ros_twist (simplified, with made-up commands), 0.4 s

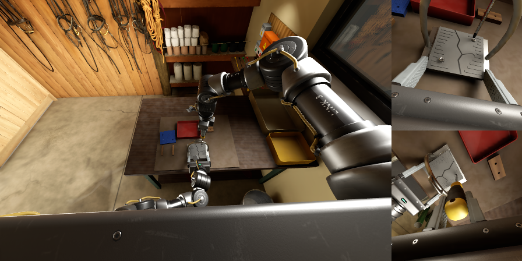R 539 -65 205, 1 1 -100, 96 -28 1, 32. L 457 -34 34, 82 0 -57, 1 -100 0, 101. Base. Head -2 55. Camera 120 -3 819, 57 -2 -82, -4 -100 0

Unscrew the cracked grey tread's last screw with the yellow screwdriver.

right_twist: {linear: {x: 0.011, y: -0.003, z: 0.003}, angular: {x: 0.00, y: 0.01, z: 2.13}}
right_gripper: {position: 0.000}
left_twist: {linear: {x: 0.000, y: 0.000, z: 0.000}, angular: {x: 0.00, y: 0.00, z: 0.00}}
left_gripper: {position: 0.091}
cmd_vel: {linear: {x: 0.000, y: 0.000}, angular: {z: 0.000}}
head: {pan: 0.00, tilt: 0.00}
